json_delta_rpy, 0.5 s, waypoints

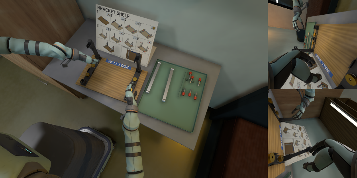R 565 -279 145, 83 6 -55, 42 58 70, 34, tips 13 15 105, 18 62 106, 4 63 106. L 628 35 138, 56 5 -83, -8 100 1, 34, tips 13 -16 105, 18 -62 105, 3 -62 105. Base. Camera 329 -438 833, 31 22 -92, 45 -89 -5

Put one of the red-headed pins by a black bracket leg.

{"right": {"position": {"x": 91.4, "y": 15.4, "z": 0.3}, "rotation": {"roll": 19.8, "pitch": 13.0, "yaw": -15.5}, "thumb": {"thumb_x": -0.3, "thumb_y": -0.6, "thumb_z": 0.0}, "index": {"index_x": 0.5, "index_y": 0.3, "index_z": 0.0}, "middle": {"middle_x": 0.0, "middle_y": -0.4, "middle_z": 0.0}}, "left": {"position": {"x": -34.5, "y": -43.3, "z": -13.2}, "rotation": {"roll": -0.6, "pitch": 6.6, "yaw": -0.5}, "grip": 0.43, "thumb": {"thumb_x": 0.2, "thumb_y": -0.1, "thumb_z": 0.0}, "index": {"index_x": -0.1, "index_y": 0.8, "index_z": -0.1}, "middle": {"middle_x": 0.0, "middle_y": -0.1, "middle_z": 0.0}}, "base": {"forward": 0.0, "left": -0.1, "turn_left": 0.0}}
